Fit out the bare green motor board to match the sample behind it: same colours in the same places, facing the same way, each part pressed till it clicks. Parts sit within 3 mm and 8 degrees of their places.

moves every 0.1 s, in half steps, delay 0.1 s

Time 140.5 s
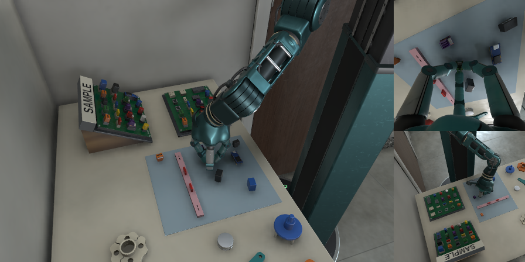C542 R511646382500600500584500445012t500486653i513507653m488507652e563560419

Rm502499500
Rt500505498i495497498m504498498
Rt500509497i490494495m507496495
Rt500507498i492495496m506497496
Rt500507497i491495496m506496496
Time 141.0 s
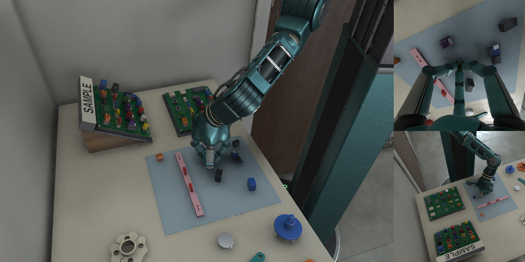C542 R511646382500600500584500445009t500488652i513507652m490506652e563560419

hold
hold
R497466506500504500500
R491434517500510500500
R476430546499526498500
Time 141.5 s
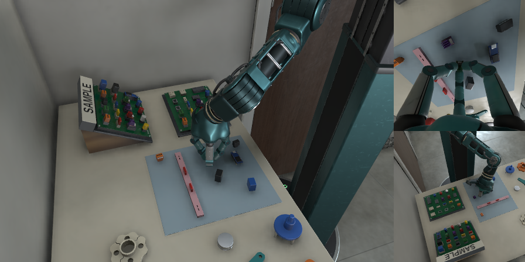C542 R510640383500600500582500442009t500488652i513507653m490506651e565560421

R462448575501540497500t500508497i490495495
R456472596501552497500t500509496i489494494m508496496
R456490605502556499500t500510495i488493493m509495495
R460500612503558498500
R468500613503558498500m508496496
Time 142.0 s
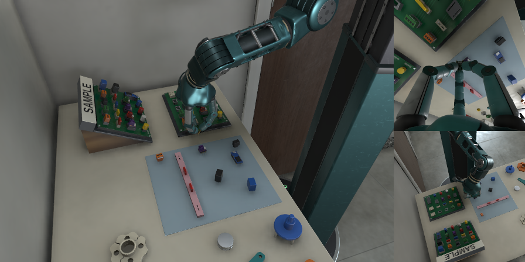C542 R501633407502600499550498414008t500488652i513507653m490506651e566560419

R478500616503556498500i487493493
R487500618503556498500
R497500619503556498500
R504500620505554497500
R511502616505552497500
